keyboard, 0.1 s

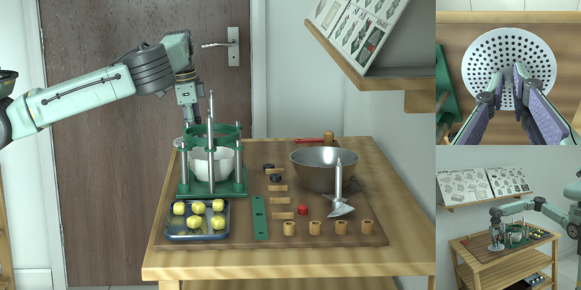R -79 509 1798, 12 99 1, 2 -1 100, 12. Base. Camera 589, -1 29 96, 100 3 0

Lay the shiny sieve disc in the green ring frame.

> a10 r19 s7 j1 x11
